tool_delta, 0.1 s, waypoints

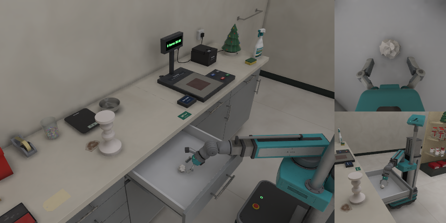R 111 1102 983, -65 76 -3, -4 0 100, 70. Camera 1130, 0 58 81, 100 0 0

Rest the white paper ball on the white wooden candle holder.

R508501517500494500500
